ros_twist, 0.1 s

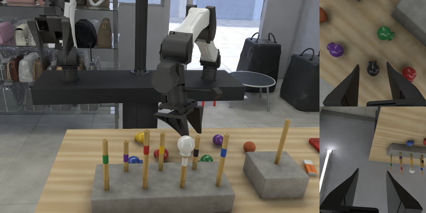R 378 -300 1029, 80 0 -60, 0 100 0, 58. L 541 89 861, 17 15 -97, 66 -75 0, 58. Camera 1199 -141 1252, -89 18 -41, 17 98 5

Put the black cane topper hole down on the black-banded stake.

right_twist: {linear: {x: 0.000, y: 0.000, z: 0.000}, angular: {x: 0.00, y: 0.00, z: 0.00}}
right_gripper: {position: 0.058}
left_twist: {linear: {x: 0.000, y: 0.001, z: -0.011}, angular: {x: 0.00, y: 0.00, z: 0.00}}
left_gripper: {position: 0.058}
